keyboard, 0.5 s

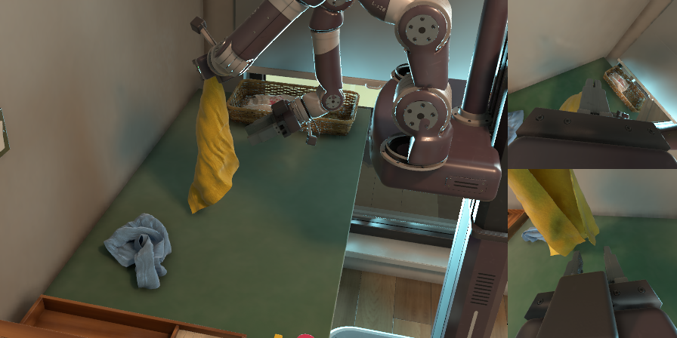R 12 793 1443, -88 46 -12, -14 0 99, 41. L -94 567 1363, -30 44 85, 85 -28 44, 2. Base. Camera 1744, 1 53 85, 100 -2 0

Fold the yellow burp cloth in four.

R> a37 f21 s6 k1 e5 j7 L> x2
